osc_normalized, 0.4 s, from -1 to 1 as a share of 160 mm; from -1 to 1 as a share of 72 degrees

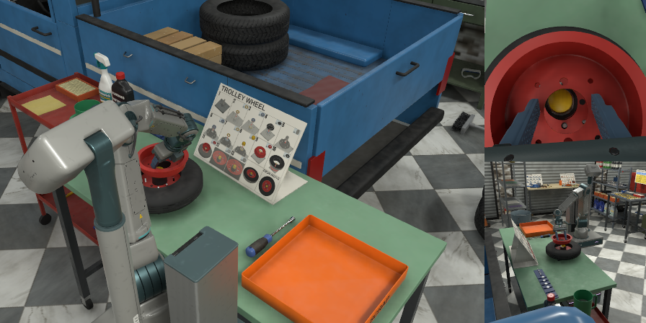R 386 -382 1024, 57 -6 -82, -10 -99 0, 61. Base. Camera -630 501 1939, 50 -65 -57, -79 -62 1

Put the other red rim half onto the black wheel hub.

[0.072, 0.034, -0.184, -0.006, 0.000, 0.018, 0.07, 0.000, 0.000, 0.000]
